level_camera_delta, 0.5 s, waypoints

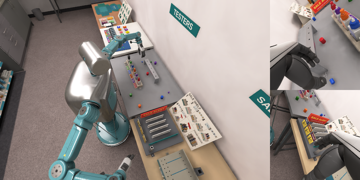R -73 927 54, 0 100 0, 54 0 84, 96, tips 15 -12 123, 24 105 124, 4 106 125. L 54 994 1174, 0 100 -1, -57 1 82, 40, tips 15 -20 124, 24 -74 126, 6 -74 125. Base. Camera 1114, -2 83 56, 100 2 0

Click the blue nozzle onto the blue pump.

R500500500500500500500t500500500i499500500m500500500 L503510505502499500501t500502501i499497500m500502499 B500500500
